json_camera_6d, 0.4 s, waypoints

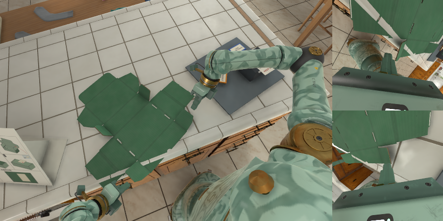R 118 -18 711, -29 70 66, 61 -39 69, 0. L -151 285 642, 41 -4 91, 53 -80 -28, 0. Base. Camera 1648, -5 -42 -91
{"right": {"position": [0.118, -0.018, 0.711], "rotation": [-0.735, -0.599, 0.317, 0.614, -0.391, 0.685], "gripper": 0.000}, "left": {"position": [-0.151, 0.285, 0.642], "rotation": [-0.742, -0.594, 0.312, 0.527, -0.804, -0.277], "gripper": 0.000}, "base": [0.000, 0.000, 0.000]}

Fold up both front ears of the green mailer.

{"right": {"position": [0.131, -0.002, 0.772], "rotation": [-0.736, -0.600, 0.315, 0.582, -0.323, 0.746], "gripper": 0.000}, "left": {"position": [-0.151, 0.291, 0.655], "rotation": [-0.742, -0.592, 0.314, 0.518, -0.804, -0.293], "gripper": 0.000}, "base": [0.000, 0.000, 0.000]}
